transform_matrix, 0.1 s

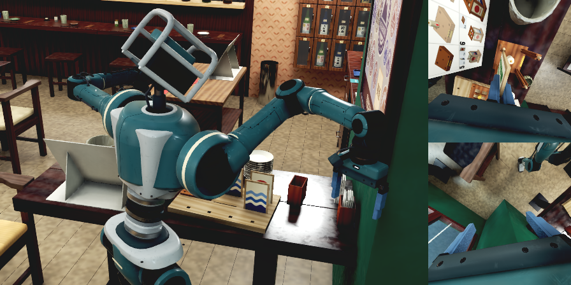R 257 -524 1202, 0 0 -100, 0 100 0, 110. L 317 596 1041, 1 0 -100, 79 62 1, 3. Base. Camera -639 -1062 1800, 58 70 -41, 78 -63 3
right matrix: -1.000 0.000 0.003 0.257 0.000 1.000 -0.001 -0.524 -0.003 -0.001 -1.000 1.202; gripper: 0.110
left matrix: -0.619 0.785 0.006 0.317 0.785 0.619 0.001 0.596 -0.003 0.006 -1.000 1.041; gripper: 0.003
base: 0.000 0.000 0.000

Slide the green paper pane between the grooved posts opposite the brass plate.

left matrix: -0.617 0.787 0.006 0.318 0.787 0.617 0.001 0.596 -0.002 0.005 -1.000 1.013; gripper: 0.000
